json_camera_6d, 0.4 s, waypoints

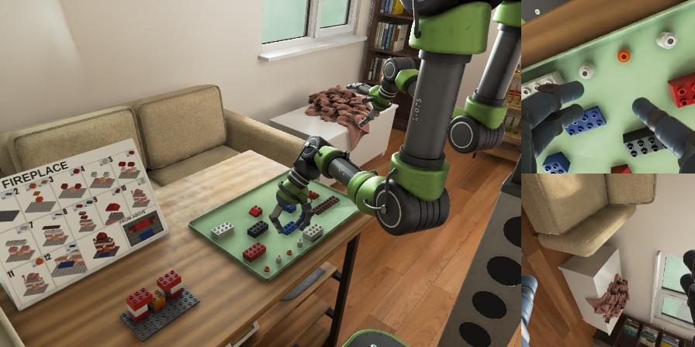R 362 -257 1454, -47 5 88, -30 -95 -10, 126, tips 0 -75 146, 12 74 147, -12 74 147. L 85 150 1106, 0 85 52, -94 18 -30, 43, tips 0 31 146, 12 -30 146, -12 -29 146. Base. Camera 751, 4 -87 -50
{"right": {"position": [0.362, -0.257, 1.454], "rotation": [-0.832, 0.312, -0.458, -0.299, -0.949, -0.104], "gripper": 0.126, "thumb": [0.000, -0.075, 0.146], "index": [0.012, 0.074, 0.147], "middle": [-0.012, 0.074, 0.147]}, "left": {"position": [0.085, 0.150, 1.106], "rotation": [0.349, 0.491, -0.798, -0.937, 0.179, -0.300], "gripper": 0.043, "thumb": [0.000, 0.031, 0.146], "index": [0.012, -0.030, 0.146], "middle": [-0.012, -0.029, 0.146]}, "base": [0.000, 0.000, 0.000]}

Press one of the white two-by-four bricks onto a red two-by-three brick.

{"right": {"position": [0.361, -0.257, 1.454], "rotation": [-0.832, 0.312, -0.458, -0.298, -0.949, -0.103], "gripper": 0.126, "thumb": [0.000, -0.075, 0.146], "index": [0.012, 0.074, 0.147], "middle": [-0.012, 0.074, 0.147]}, "left": {"position": [0.142, 0.136, 1.147], "rotation": [-0.386, 0.445, -0.808, -0.922, -0.210, 0.326], "gripper": 0.043, "thumb": [0.000, 0.031, 0.146], "index": [0.012, -0.030, 0.146], "middle": [-0.012, -0.029, 0.146]}, "base": [0.000, 0.000, 0.000]}
